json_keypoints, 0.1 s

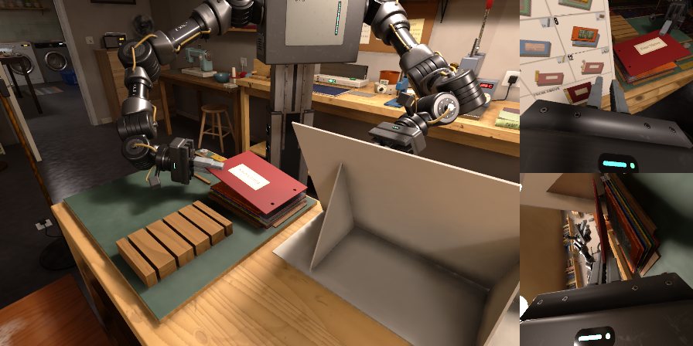R 525 -376 84, 33 94 -13, -13 -9 -99, 3. L 665 -68 135, 20 -86 -48, -98 -14 -15, 15. Base. Camera 1156 -391 413, -86 17 -48, 19 98 0
{"right": {"points": [486.4, -488.8, 99.4, 527.1, -375.3, 95.3, 523.9, -377.4, 72.1]}, "left": {"points": [641.5, 35.0, 192.7, 648.0, -70.1, 132.6, 682.1, -65.2, 137.7]}, "base": [0.0, 0.0, 0.000]}

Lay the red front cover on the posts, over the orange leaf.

{"right": {"points": [488.4, -487.8, 96.8, 527.6, -374.3, 88.1, 524.5, -376.5, 68.4]}}
